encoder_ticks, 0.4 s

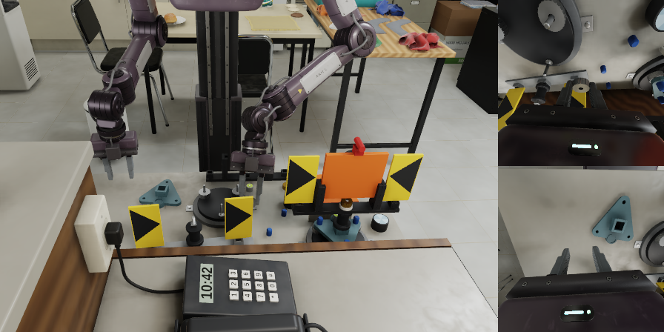R joints -25 -5 9 107 4 -82 -19, 311 -269 112, 0 0 -100, -10 100 0, 44. L joints 11 34 -67 95 5 -51 55, 404 75 90, 49 -11 -87, 22 97 0, 31. Torso joints 931. Base. Camera 1193 -2 764, -81 7 -58, 7 100 3
1766,1993,2151,3267,2089,1115,1828,44,2171,2433,1280,3125,2108,1469,2679,31,931,0,0,2048

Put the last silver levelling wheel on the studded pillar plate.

1766,1993,2150,3266,2089,1115,1829,44,2204,2334,1199,3100,2203,1394,2642,0,931,0,0,2048
